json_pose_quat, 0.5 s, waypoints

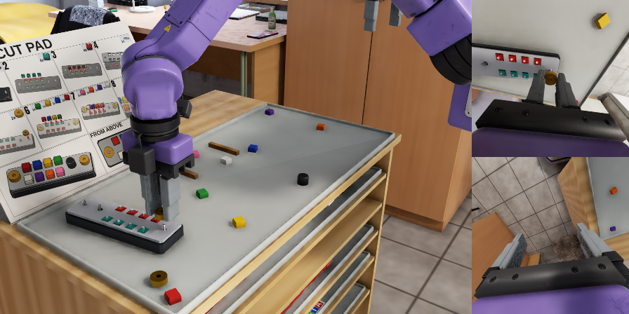R 500 -159 228, 0 0 -100, 0 100 0, 94. L 320 614 71, 0 0 -100, -94 -34 0, 23. Base. Camera -256 939 469, 70 -57 -43, -63 -77 -1
{"right": {"position": [0.500, -0.159, 0.228], "rotation": [0.001, 0.000, -1.000, 0.000], "gripper": 0.094}, "left": {"position": [0.320, 0.614, 0.071], "rotation": [0.000, 0.818, -0.575, 0.000], "gripper": 0.023}, "base": [0.000, 0.000, 0.000]}

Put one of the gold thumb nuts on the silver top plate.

{"right": {"position": [0.500, -0.160, 0.228]}, "left": {"position": [0.321, 0.614, 0.052], "gripper": 0.000}}
